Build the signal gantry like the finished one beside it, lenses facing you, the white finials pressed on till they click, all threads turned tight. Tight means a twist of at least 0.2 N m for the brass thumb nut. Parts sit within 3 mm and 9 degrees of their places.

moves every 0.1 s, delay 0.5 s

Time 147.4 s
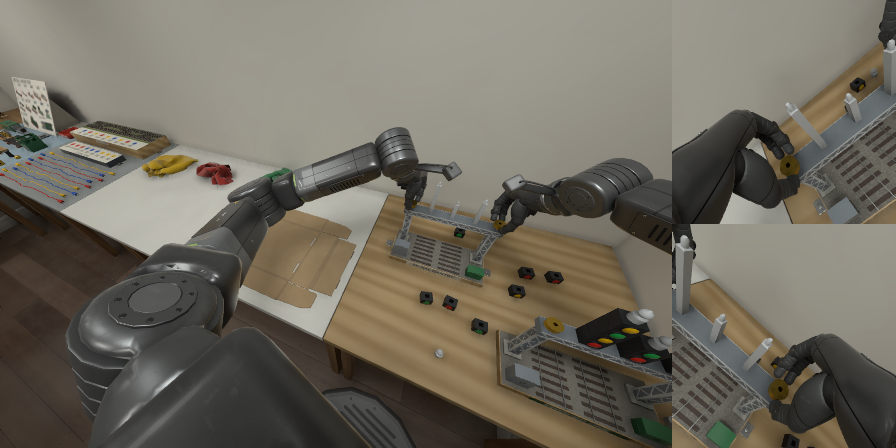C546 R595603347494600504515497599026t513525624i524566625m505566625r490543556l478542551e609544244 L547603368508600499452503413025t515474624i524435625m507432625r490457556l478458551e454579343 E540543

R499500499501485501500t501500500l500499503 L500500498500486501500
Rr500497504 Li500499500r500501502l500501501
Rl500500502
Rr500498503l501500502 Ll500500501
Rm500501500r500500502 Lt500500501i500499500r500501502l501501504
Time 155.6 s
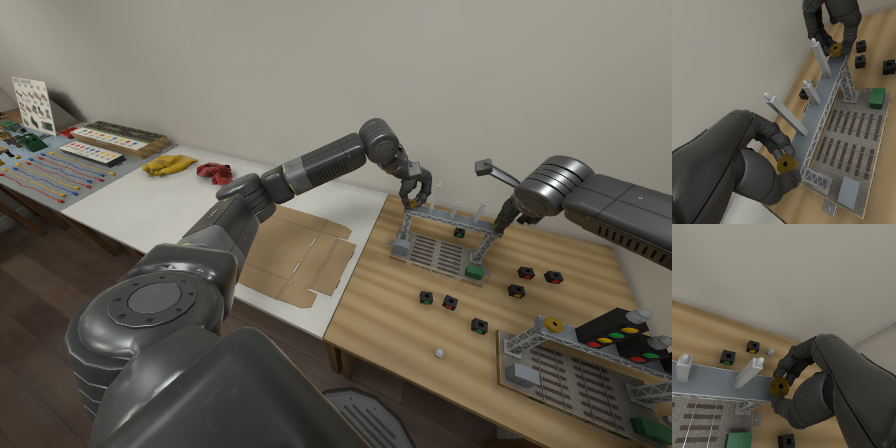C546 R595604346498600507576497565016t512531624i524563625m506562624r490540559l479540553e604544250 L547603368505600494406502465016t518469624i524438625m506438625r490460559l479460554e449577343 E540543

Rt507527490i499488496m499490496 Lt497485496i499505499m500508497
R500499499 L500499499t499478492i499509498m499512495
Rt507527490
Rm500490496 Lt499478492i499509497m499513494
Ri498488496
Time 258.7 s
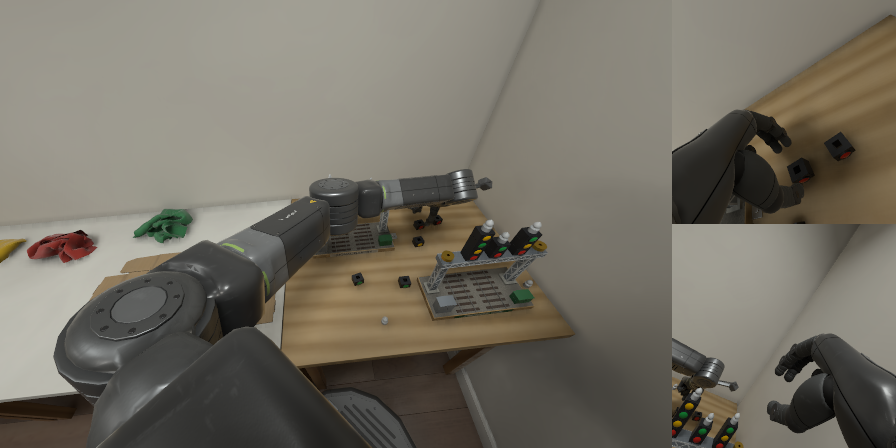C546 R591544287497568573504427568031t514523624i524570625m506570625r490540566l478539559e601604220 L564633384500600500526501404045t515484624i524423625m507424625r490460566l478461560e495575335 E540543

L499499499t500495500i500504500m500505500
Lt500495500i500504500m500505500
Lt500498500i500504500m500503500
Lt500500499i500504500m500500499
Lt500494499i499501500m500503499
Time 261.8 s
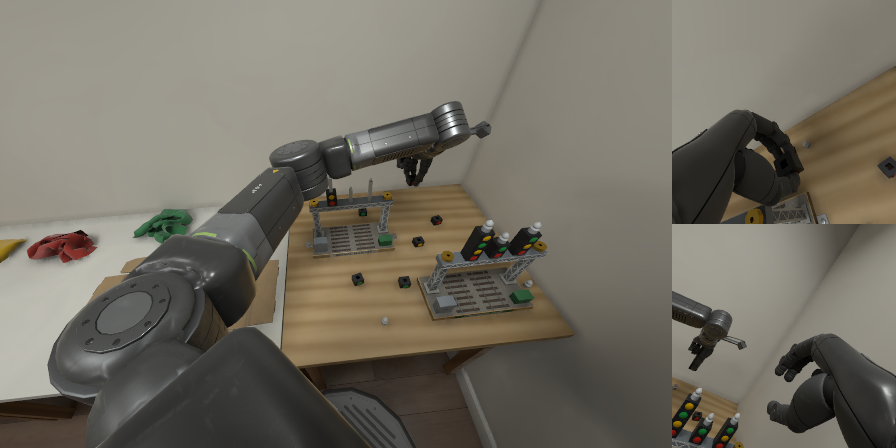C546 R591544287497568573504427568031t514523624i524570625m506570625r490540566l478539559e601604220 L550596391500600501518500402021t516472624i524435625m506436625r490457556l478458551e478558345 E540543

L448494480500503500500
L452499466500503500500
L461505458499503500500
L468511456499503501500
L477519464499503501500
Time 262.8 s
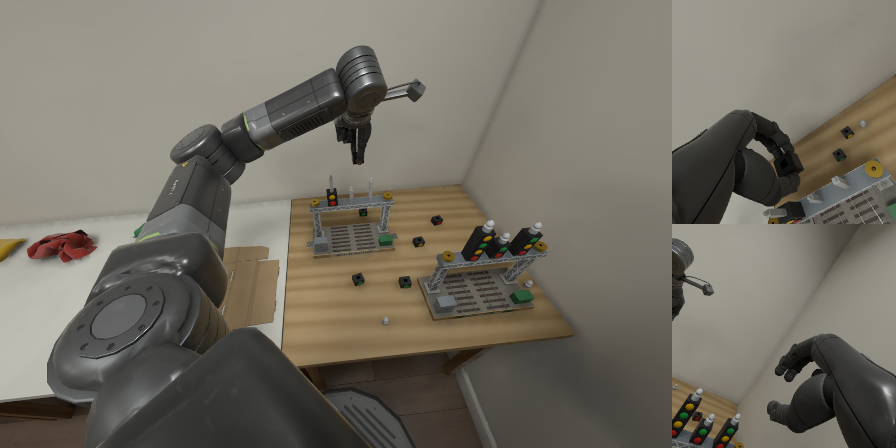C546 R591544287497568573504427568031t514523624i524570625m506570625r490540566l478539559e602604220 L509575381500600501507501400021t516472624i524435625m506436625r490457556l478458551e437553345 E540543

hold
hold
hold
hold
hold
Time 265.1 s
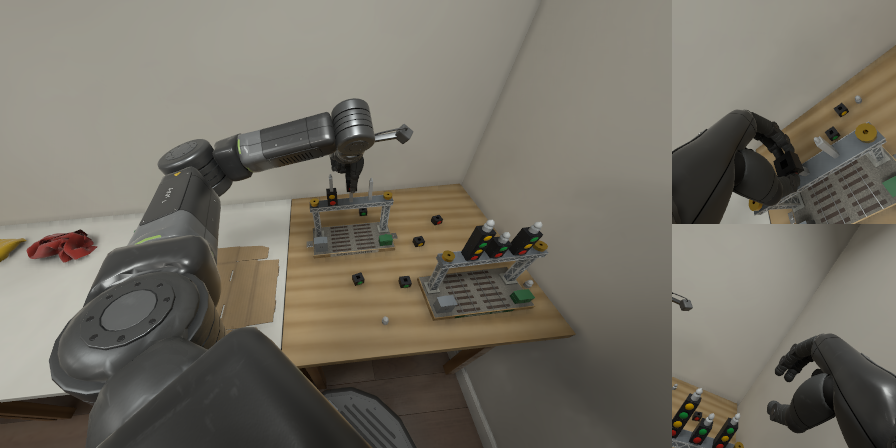C546 R591543287497568573504427568031t514523624i524570625m506570625r490540566l478539559e602604220 L506592376499600499508499400021t515472625i524436625m507436626r490457556l478458551e431557343 E540543

L500516499
L500518498
L500515498
L500512499
L500510499
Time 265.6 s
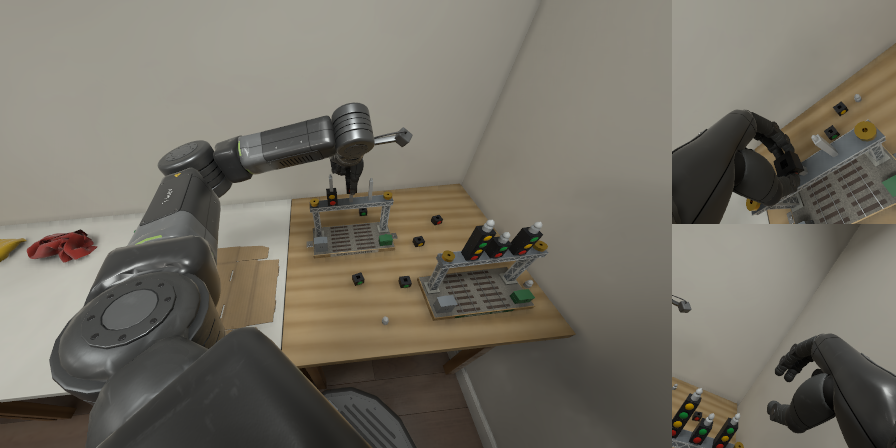C546 R591543287497568573504427568031t514523624i524570625m506570625r490540566l478539559e602604220 L506593376499600499508499400021t515472625i524436625m507436626r490457556l478458551e431558343 E540543

L500505499
hold
hold
hold
R497489501 Lt501489497i499504499m499506498
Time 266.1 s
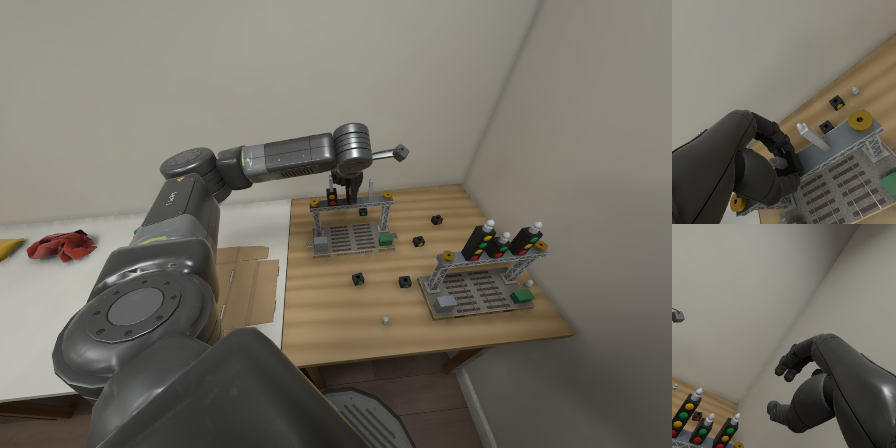C546 R591543287497568573504427568031t514523624i524570625m506570625r490540566l478539559e602604220 L506602376499600499508499400021t515472625i524436625m507436626r490457556l478458551e430561342 E540543

R493477504 L500499499t500499500i500500501m500501500
R490464508 Lt500501500i500499500m500499500
R487457510 Lt500501500i500499500m500498500
R485451511e511448534 Lt500502500i500498500m500498500
R483447512e506444536 L500497498t500502500i500497500m500497500
R481446514 L500487498t500505500i500494500m500494500r500501504l501502502
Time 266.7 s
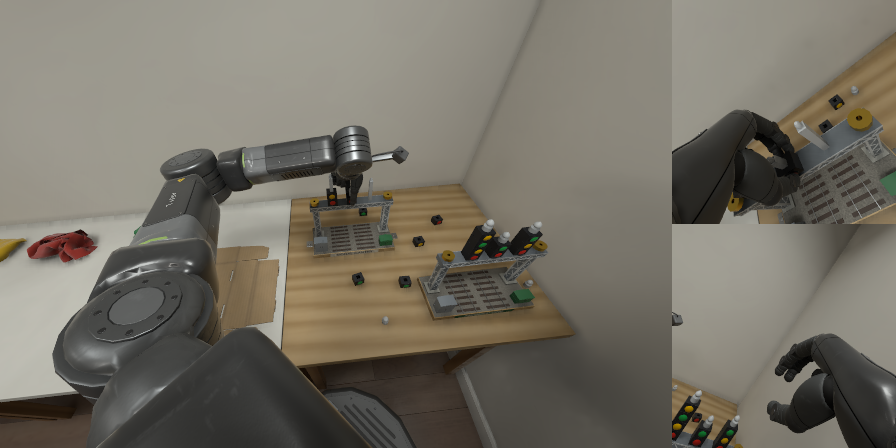C546 R590541288497568573504427568031t514523624i524570625m506570625r490540566l478539559e603602221 L506602376499600499508499400022t515473625i524435625m506436626r490457556l478458551e430561343 E540543

R481448514 L500474499t500503500i500496500l500501503
R480447514e500442518 L499459499r500502507l501502506
R481447513e500442510 L497450501r500500504l500501504
R483452512e499448505 L488450509r500499503
R485459510e499455500 L477457518r500500502l500500502
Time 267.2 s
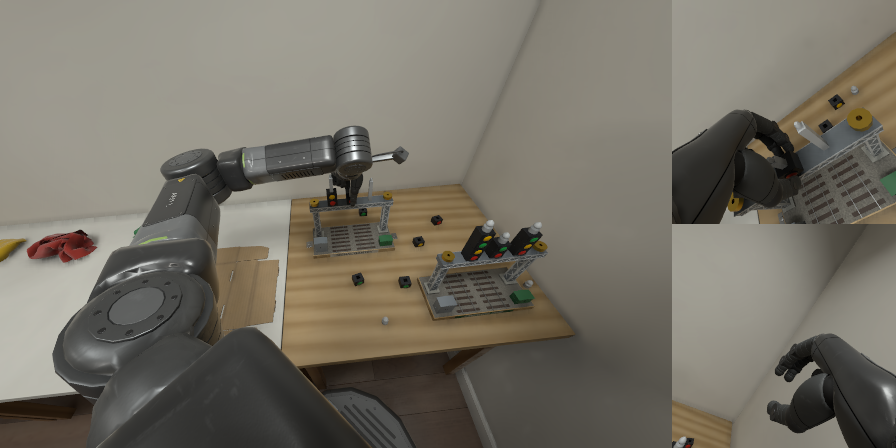C546 R583518294496569573504427569031t514523624i524570625m506570625r490540566l478539559e609579236 L506602375499600499508499400029t515476625i524432625m507432626r490457556l478458551e430561342 E540543

R491475506e501474497 L465473528
R497489501 L459490533
L463507530r500501501l501500501
R501500498 L471516524
L485512512r500501501
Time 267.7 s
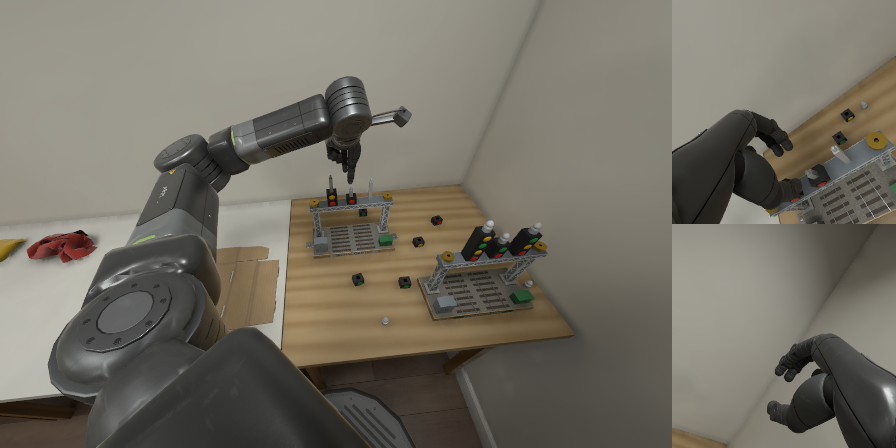C546 R574493302497569572503428569031t514523624i524570625m506570625r490540566l478539559e609550245 L503581378499600499508499400035t515479625i524429625m507428626r490458563l478460557e431555343 E540543

L494504504l500500501
Lr500500501
hold
L500499498
hold
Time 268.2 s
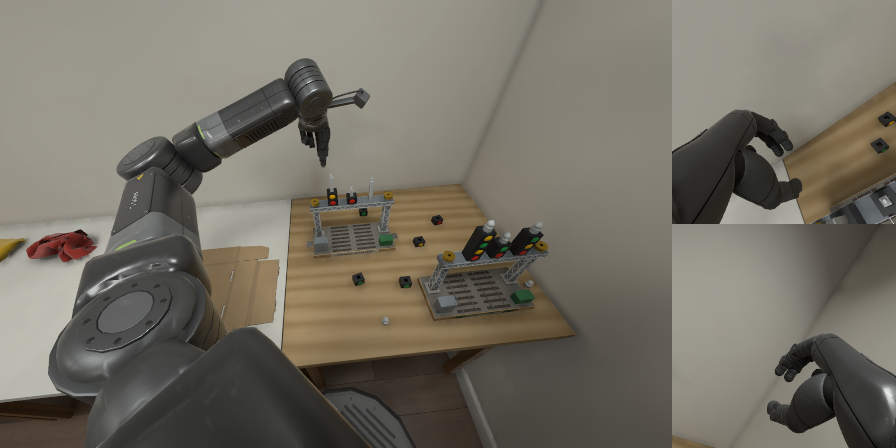C546 R572488303497569573503427569031t514523624i524570625m506570625r490540566l478539559e609542244 L486581393499600499508499400035t515479625i524429625m507428626r490459565l479461559e420553338 E540543

hold
B501499505
B502498513
B503496524
B505494533
B506492543
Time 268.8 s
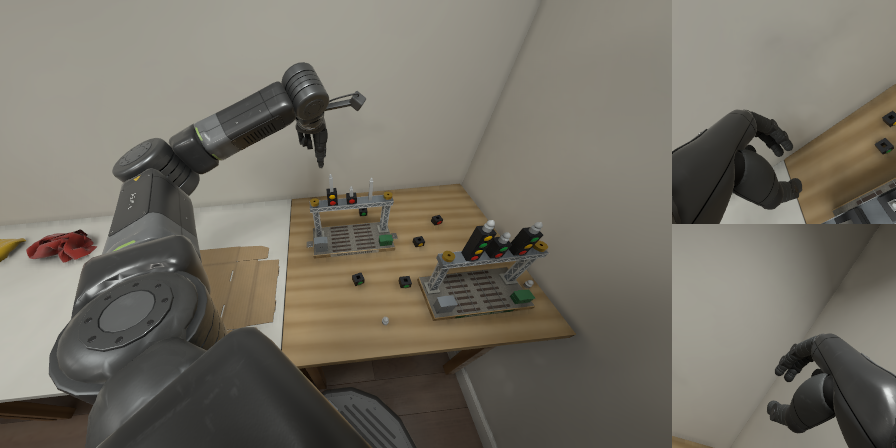C546 R572488303497568573503427569031t514523624i524570625m506570625r490540566l478539559e609543244 L485582393499600499508499400035t515479625i524429625m507428626r490460566l479461560e418554337 E540543

B507491551
B508490558
B510488565
B511487572
B512487577
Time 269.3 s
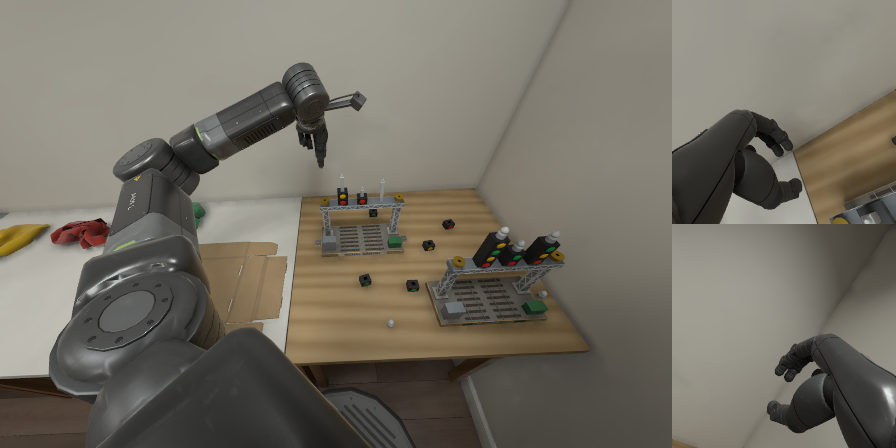C546 R572488303497568573503427569031t514523624i524570625m506570625r490540566l478539559e609543242 L486582393499600499508499400035t515479625i524429625m507428626r490460566l479461560e420554338 E540543

B512487580
B513486583
B513485585
B513485586
B512486583
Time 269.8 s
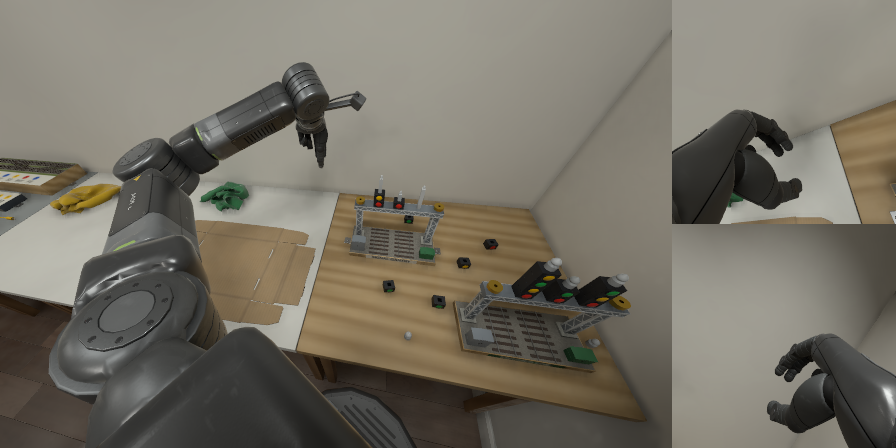C546 R572488303497568573503427569031t514523624i524570625m506570625r490540566l478539559e609543241 L485582393499600499508499400035t515479625i524429625m507428626r490460566l479461560e420554339 E540543

B512486583
B512487578
B511487575
B511488570
B509489563
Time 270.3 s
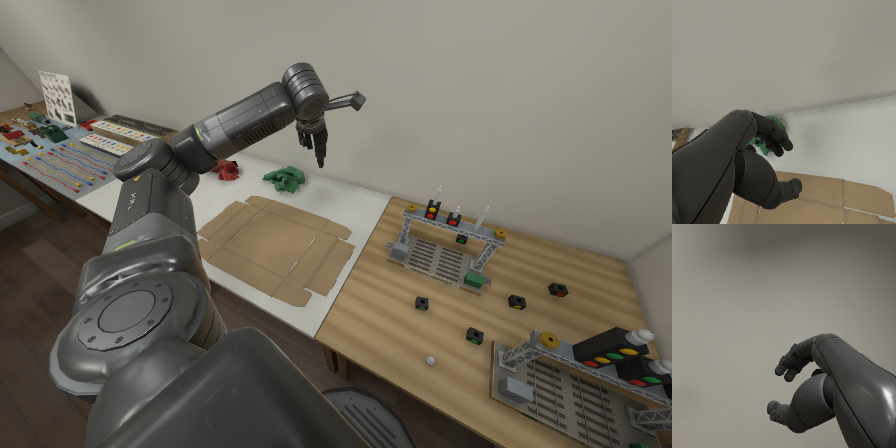C546 R572488303497568573503427569031t514523624i524570625m506570625r490540566l478539559e608543241 L485582393499600499508499400035t515479625i524429625m507428626r490460566l479461560e421554340 E540543

B508490556
B507492548
B506493538
B504495530
B502496520
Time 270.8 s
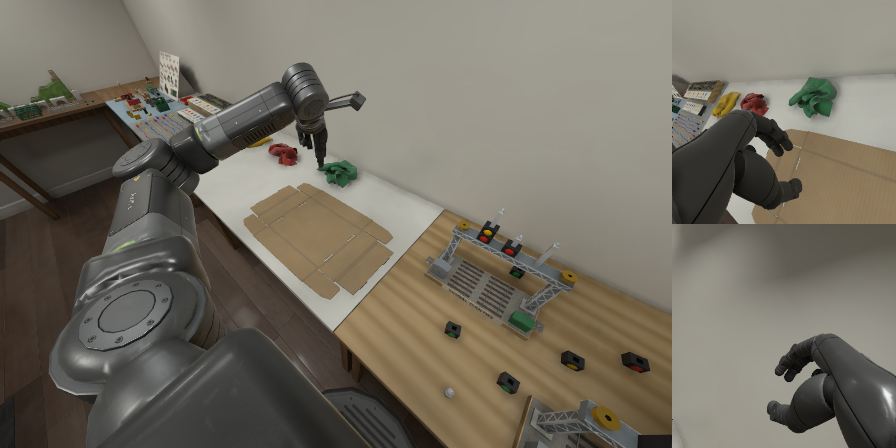C546 R572488303497568573503427569031t514523624i524570625m506570625r490540566l478539559e609543242 L485582393499600499508499400035t515479625i524429625m507428626r490460566l479461560e420554339 E540543

B501498510
hold
hold
hold
hold
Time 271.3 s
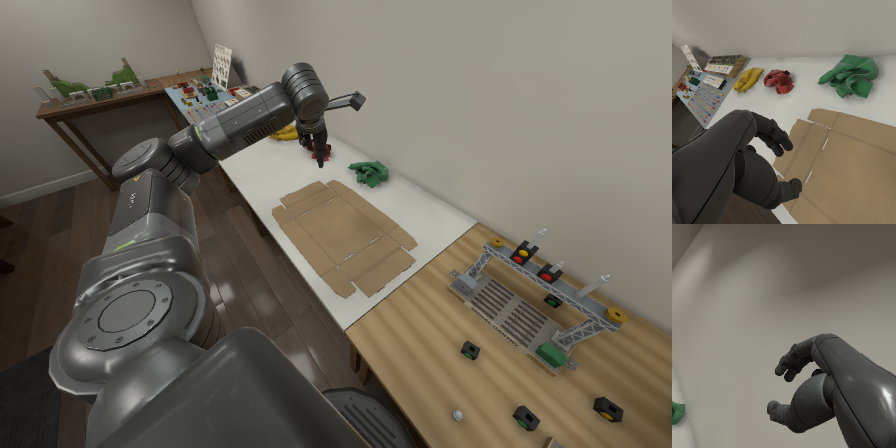C546 R572489303497569573503427569031t514523624i524570625m506570625r490540566l478539559e609543243 L485582393499600499508499400035t515479625i524429625m507428626r490460566l479461560e418554337 E540543

hold
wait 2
E488501
E463502
E429503
E396504
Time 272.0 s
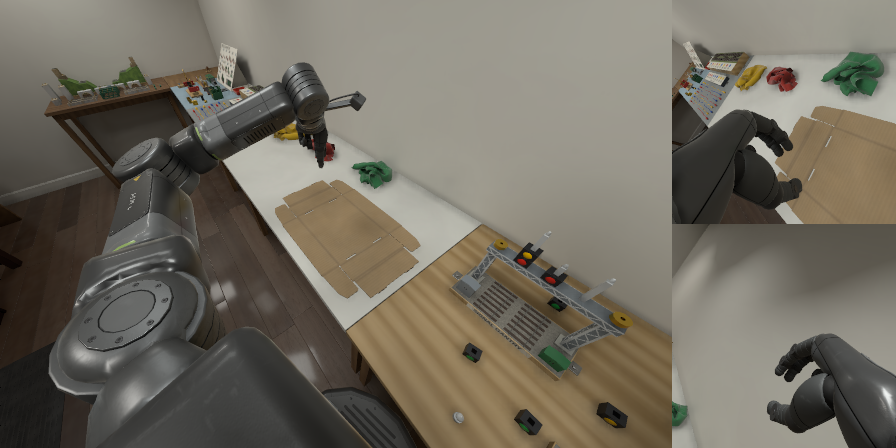C546 R572488303497568573503427569031t514523624i524570625m506570625r490540566l478539559e609543244 L485582393499600499508499400035t515479625i524429625m507428626r490460566l479461560e418554337 E540543

E372505
E364506
E372506
E396505
E431503
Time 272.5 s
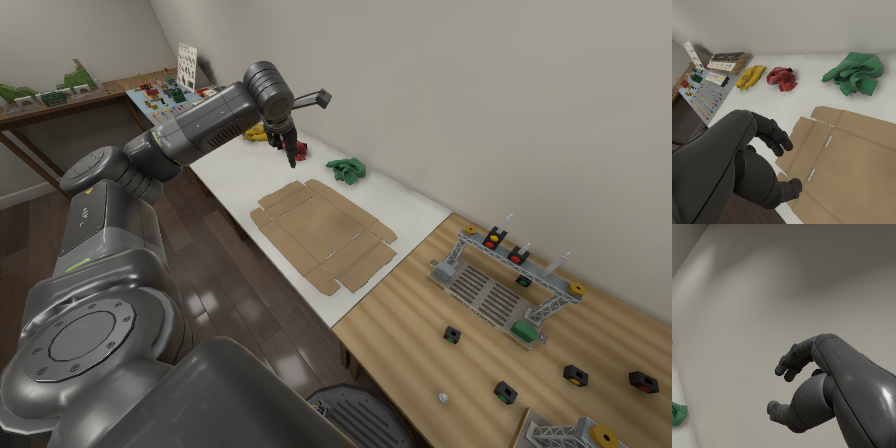C547 R559488314484568571492427568031t514523624i524570625m506570625r490540566l478539559e605542262 L458581388499600499525499403035t515479625i524429625m507428626r490460566l479461560e401553322 E530544

hold
hold
hold
hold
hold
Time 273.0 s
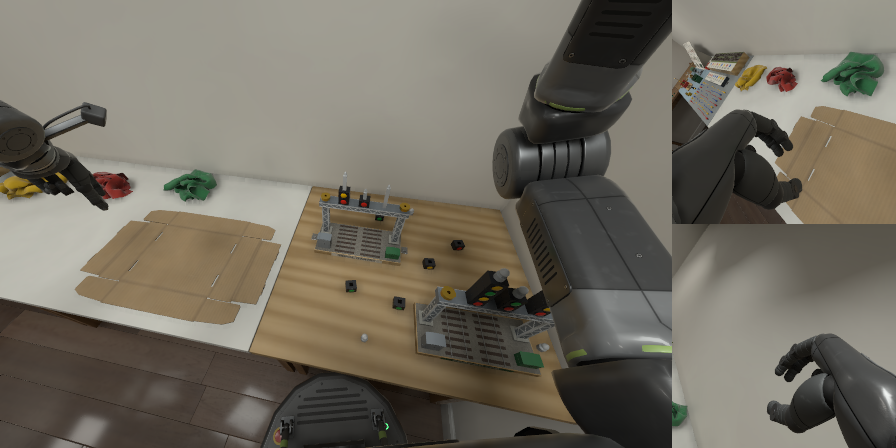C549 R497487333445568548453427550031t514523624i524570625m506570625r490540566l478539559e565542319 L372581332500600499578499437035t515479625i524429625m507428626r490460566l479461560e366553245 E494545

hold
L512503499500502500500i500499500
L524507499500504500500t500506500i500493500m500494500
L536512499500506500500t500507500i500492500m500493500
L544515498500507500500
L551518498500508500500
L553519498500508500500m500499499
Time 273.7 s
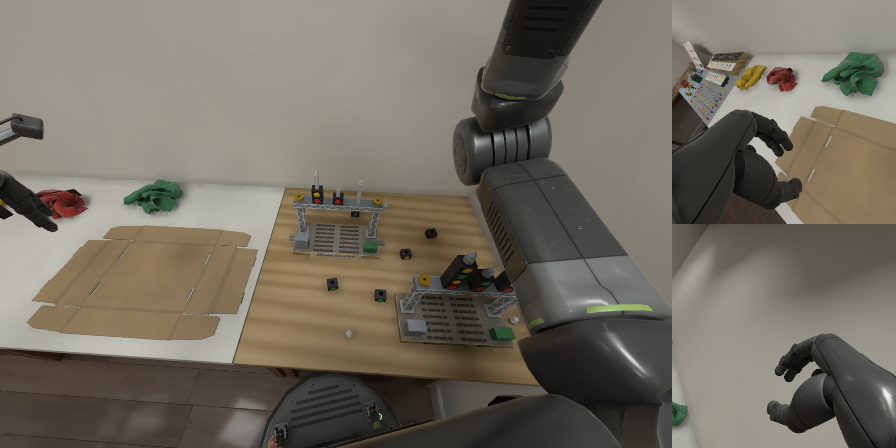C549 R489487332441568543449427546031t514523624i524570625m506570625r490540566l478539559e557542324 L364581321500600499583499443035t515479625i524429625m507428626r490460566l479461560e365553234 E489546

L555520498500509500500
L555520498500509500500e505508519
L555519498500509499500e508507524
L555519499500509499500
L555520499500509500500
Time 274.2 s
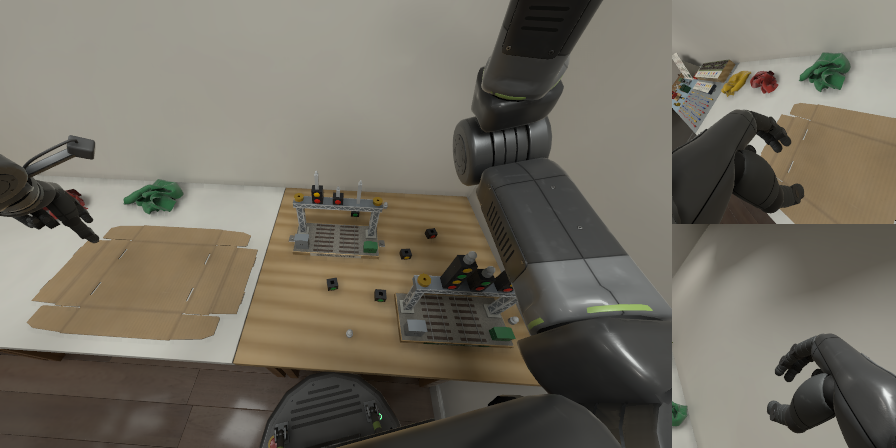C549 R489487332441568543449427546031t514523624i524570625m506570625r490540566l478539559e557542324 L381587321500600499576500435049t515485625i524421625m507421626r490460566l479461560e366555236 E489546

L555520498500508500500
L555519498500508499500
L554518498500509499500
L555518498501509500500e525515534
L555517498501509500500
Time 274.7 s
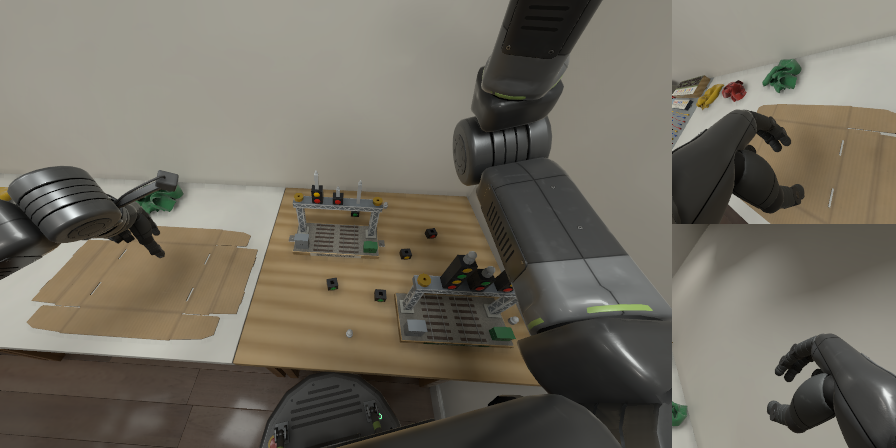C549 R488487332441568543449427546031t514523624i524570625m506570625r490540566l478539559e557541324 L409598321500600499565499424050t515486625i524421625m507420625r490460566l479461560e369560247 E489546

L555515498500509500500
L556515498500509500500
L556513498500509500500e539514532
L557511498500509500500e541512531
L556509498500508500500e543510528
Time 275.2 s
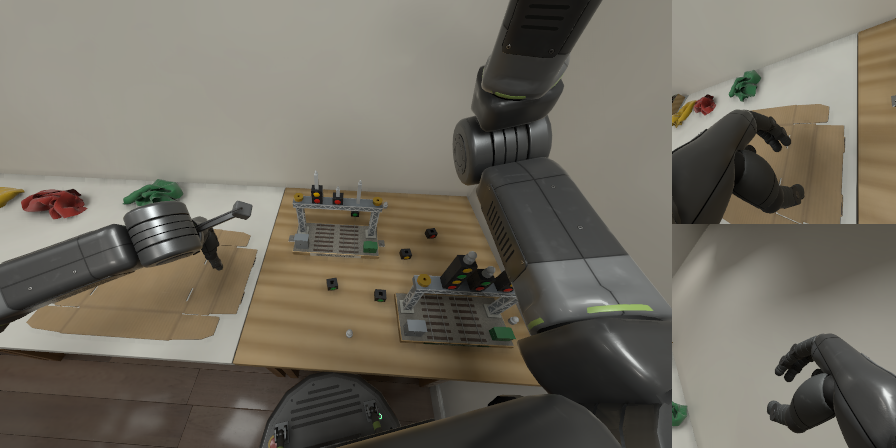C549 R488487332441568543449427546031t514523624i524570625m506570625r490540566l478539559e557541324 L437609320500600499553499415050t515486625i524421625m507420625r490460566l479461560e379569265 E489546

L557509497500508499500e545510524
L557509498501509499500e546509521
L555511498501509499500e545509517
L548512498500508500500e540509513
L538513498500506500500e532508507
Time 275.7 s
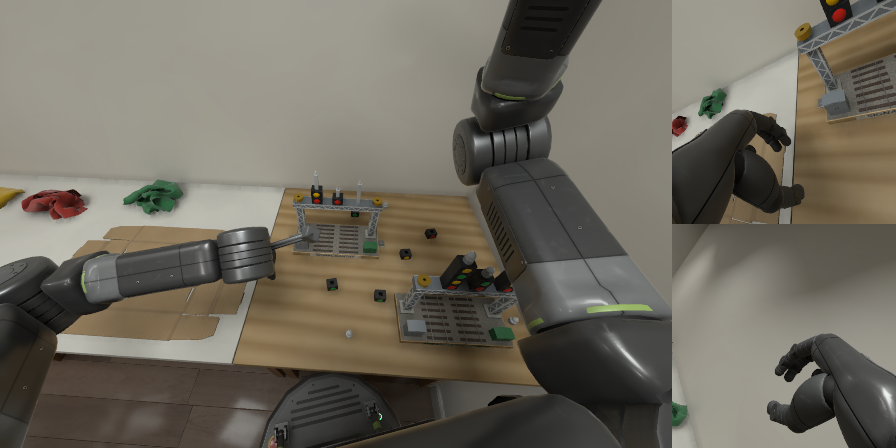C549 R488487332441568543449427546031t514523624i524570625m506570625r490540566l478539559e557541323 L465616320499600500539500408050t515486625i524421625m507420625r490460566l479461560e398577282 E489546

L525516499500504500500e520508502
L513516499501502499500e509507499
L504511498
hold
hold
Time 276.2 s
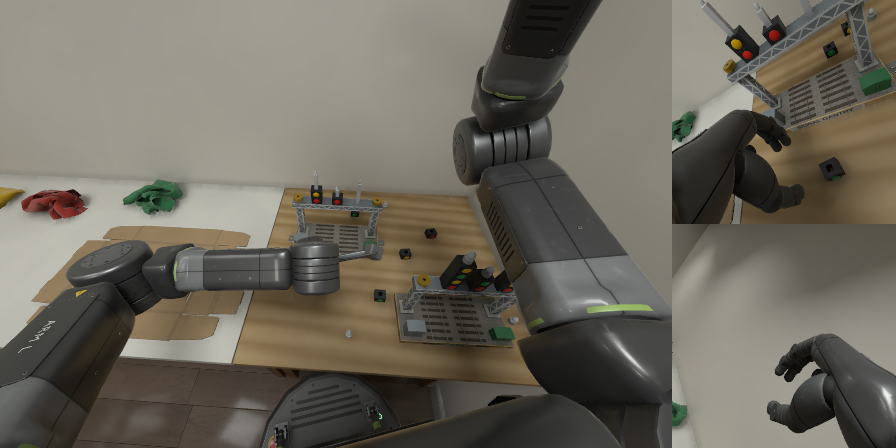C549 R488487332441568543449427546031t514523624i524570625m506570625r490540566l478539559e557541323 L493622319500600500525500403050t515486625i524421625m507420625r490460566l479461560e420581292 E489546

hold
hold
hold
L498499499
hold
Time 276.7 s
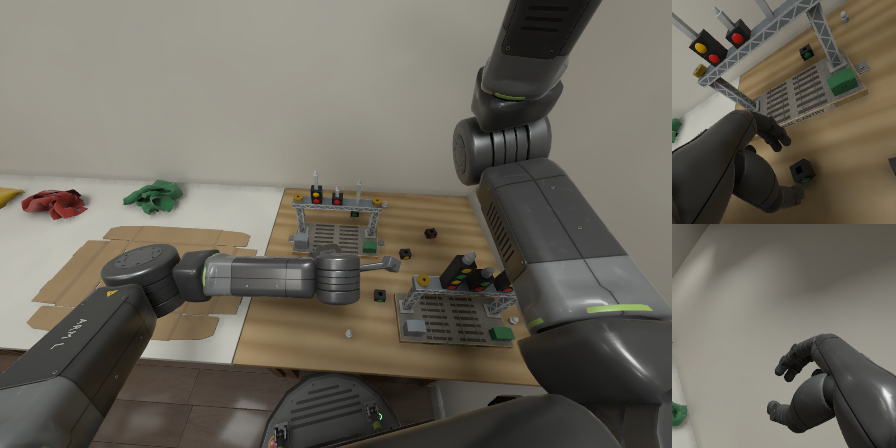C549 R488487332441568543449427546031t514523624i524570625m506570625r490540566l478539559e557542323 L500628319500600500521500402050t515486625i524421625m507420625r490460566l479461560e426584292 E489546

L498499499
hold
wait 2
L499508499500501500500t500495500i500505500m500505500
L499517499500502500500
L499522499t500494500i500505500m500505500
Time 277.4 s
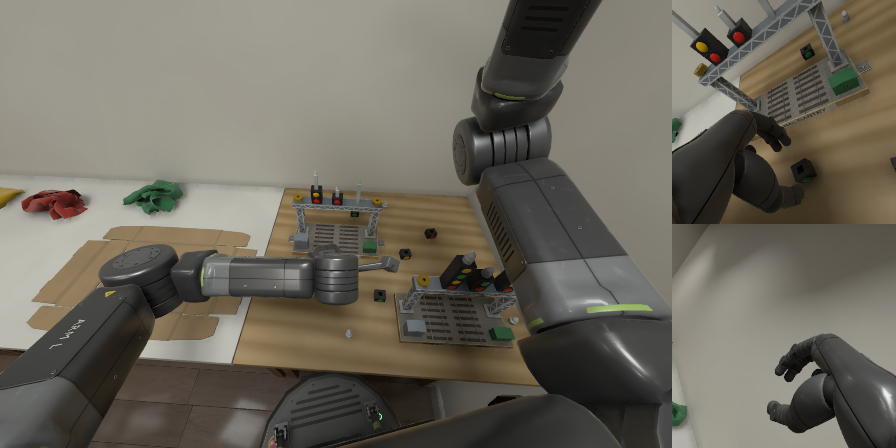C549 R488487332441568543449427546031t514523624i524570625m506570625r490540566l478539559e557541323 L499628319500600500521500402050t515486625i524421625m507420625r490460566l479461560e426584292 E489546

L499520499t500495500i500505500m500505500
L499515500t500495500i500506500m500505500
L499510499t500495500i500505500m500505500
L500504499t500495500i500506500m500505500
Lt500494499i500506500m500505500
Lt500494499i500506500m500505500
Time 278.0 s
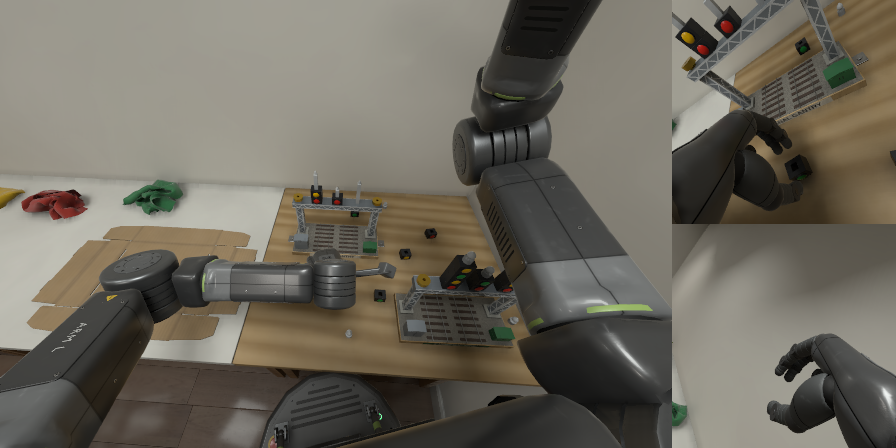C549 R488487332441568543449427546031t514523624i524570625m506570625r490540566l478539559e557542323 L499634319500600500520500402041t515481625i524425626m507425625r490460566l479461560e425587291 E489546

Lt500499500i500501500m500505500
Lt500495499i499503499m500501499
Lt501487497i499506498m499504498r500500497l500500498
Lt502479494i498510497m499507497
Lt502479494m499508497r500500497l501500497
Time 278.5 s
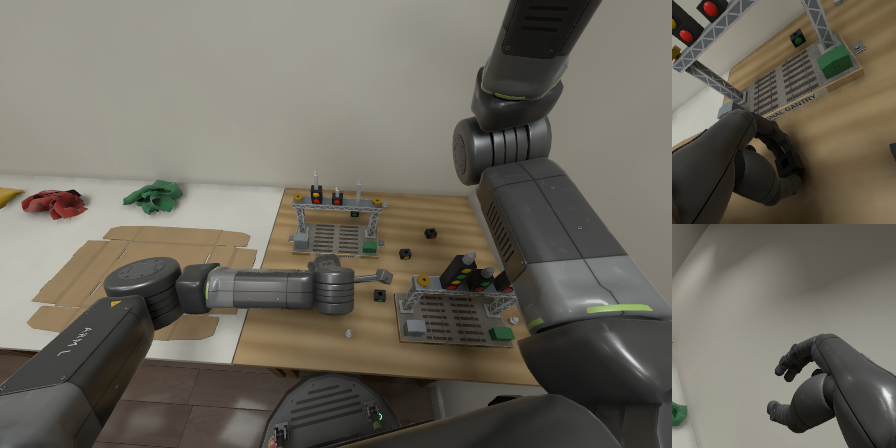C549 R488487332441568543449427546031t514523624i524570625m506570625r490540566l478539559e557541323 L499639319500600500520500402025t515474625i524434626m507433625r490460566l479461560e425589289 E489546

Li499511497m500510497r500500497
L499493500r500500497l501499498
L499482500r500500497l500500498e500490505
L500469504500501500500t502479493r500500497l500500498e499483509
L501459511500503500500e500478511
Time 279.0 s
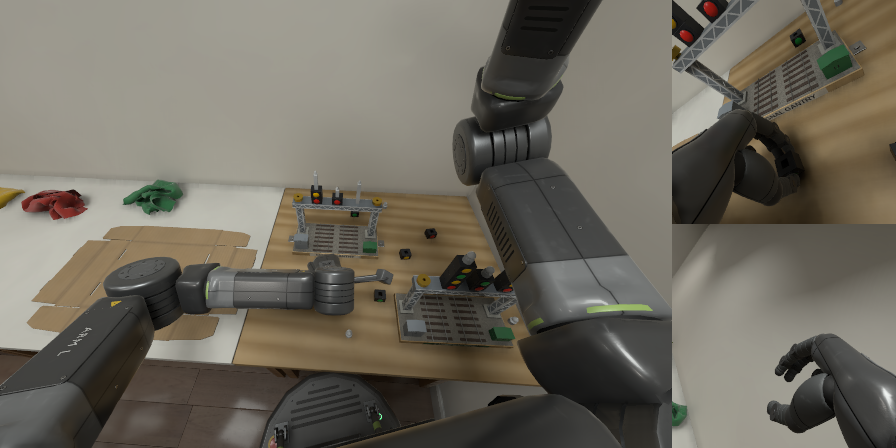C549 R488487332441568543449427546031t514523624i524570625m506570625r490540566l478539559e557542323 L499639319500600500520500402022t515472624i524435626m506434625r490460564l478460558e425589289 E489546

L501454518500504500500t503479493m499509496r500499497l500499498e499475511
L502451522500505500500e500471511
L502449525500505500500e501469511
L502450527500505500500r499499499l500499498e502470510
L502450528500505500500e503470509
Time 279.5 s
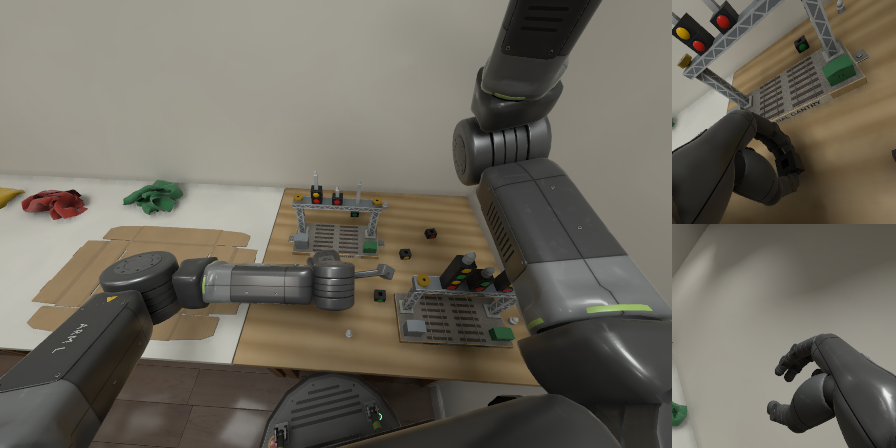C549 R488487332441568543449427546031t514523624i524570625m506570625r490540566l478539559e557542323 L499633320500600500519500402021t515472624i524436626m507435625r490460560l479460555e425586291 E489546

L502451529500505500500e504471508
L502452531501505499500r500499499e506471507
L502455533501505499500
L503461537501505500500
L503474542500504500500
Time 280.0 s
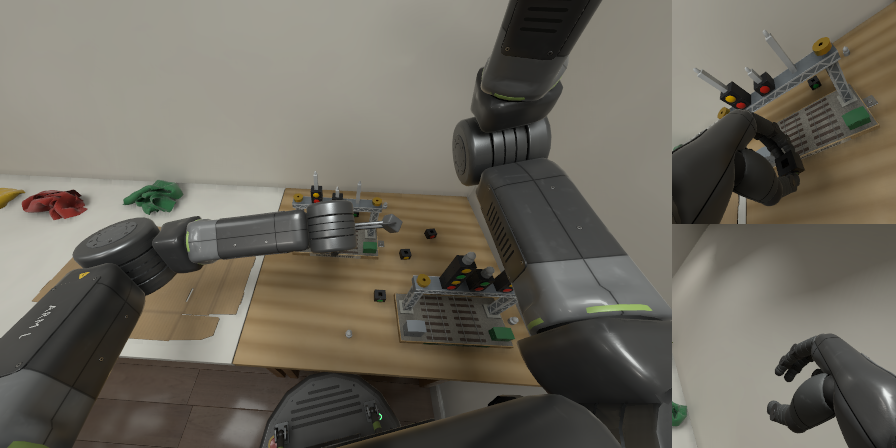C549 R488488332441568543449427546031t514523624i524570625m506570625r490540566l478539559e557542323 L500609331500600500511500401021t515472624i524436626m506435625r490459557l478459552e425572297 E489546

L502486539500504500500
L501495527
L501503514501502500500
L500510504
L499512500
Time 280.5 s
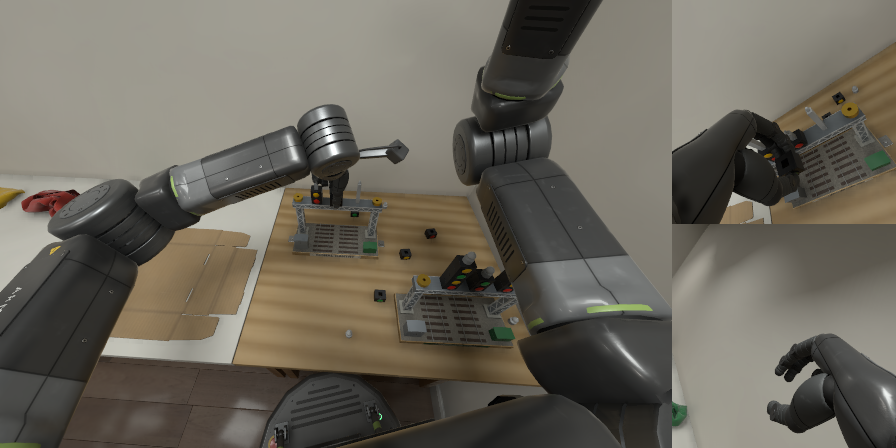C549 R488487332441568543449427546031t514523624i524570625m506570625r490540566l478539559e557541323 L501586348500600500502500400021t515472624i524436626m506435625r490458556l478458551e428557300 E489546

L499506499501500499500
L499501499
hold
hold
L499500498
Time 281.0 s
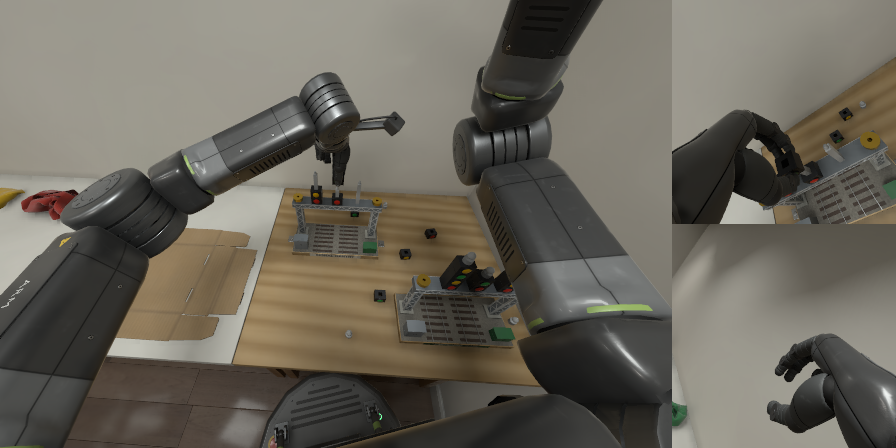C549 R488487332441568543449427546031t514523624i524570625m506570625r490540566l478539559e557541323 L502584361500600499497499400021t515472624i524436626m506435625r490458556l478458551e433555301 E489546

L498502499499501500500
L498503499
L499504499
L499505499
L499505499
L499505499
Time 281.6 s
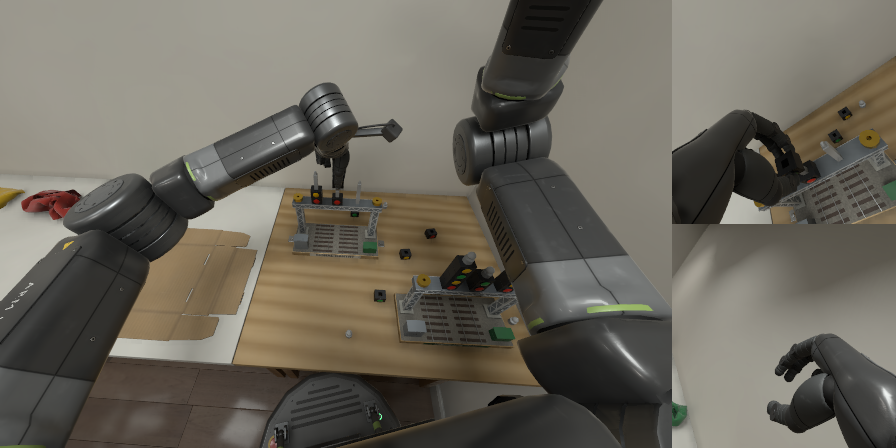C549 R488487332441568543449427546031t514523624i524570625m506570625r490540566l478539559e557541323 L502586361501600500497500400021t515472624i524436626m506435625r490458556l478458551e432557301 E489546

L500505499
L500505499
L500505498i498512496r500499500e499500500
L499505498
L499504498
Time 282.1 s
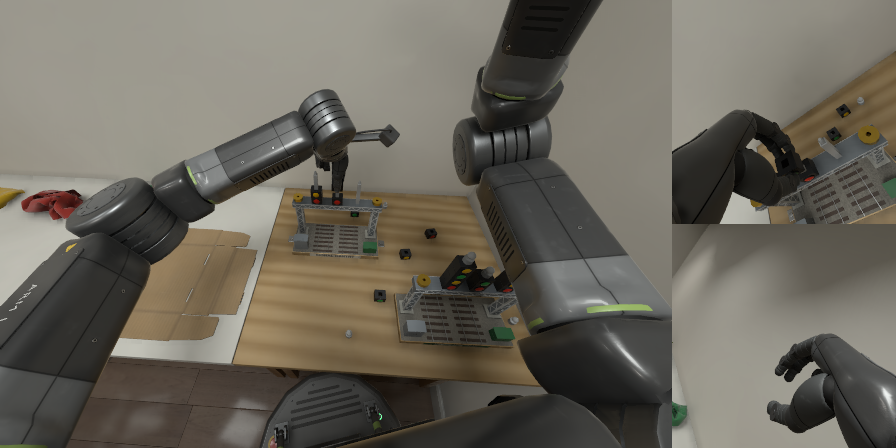C549 R488487332441568543449427546031t514523624i524570625m506570625r490540566l478539559e557541323 L502589361501600499496499400021t515472624i524436626m506435625r490458556l478458551e432559300 E489546

L499505498
L500505498
L500505499
L500505499
L499503498
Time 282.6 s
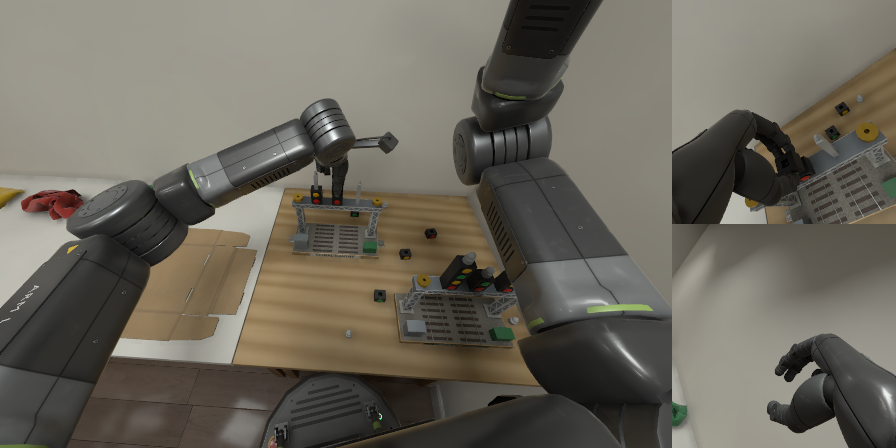C549 R488487332441568543449427546031t514523624i524570625m506570625r490540566l478539559e557541323 L502592361501600499497499400021t515472624i524436626m506435625r490457556l478458551e432559300 E489546

hold
hold
L499499499t502483495i498510497m500508497
Lt501493498i499504499m500503499
Lt500501500i500499500m500499500
